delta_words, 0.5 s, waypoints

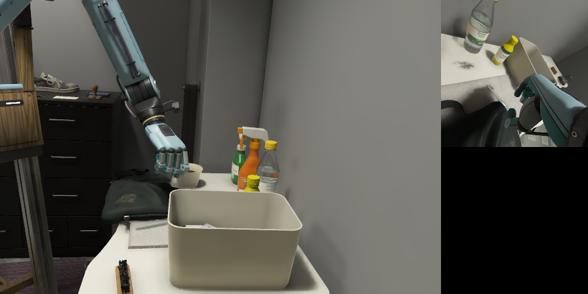R -102 331 873, -1 100 -8, 76 -4 -65, 18, tips 17 22 107, 17 66 108, 7 43 74, -9 41 66, -21 39 59. Camera 1166, 2 27 96, 100 -8 0

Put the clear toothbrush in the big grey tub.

R left 6 down 44 near 50 tipaway 4 cw 16 tipright 2 close 6t500506500i500498500m499500500r500500499l500500500
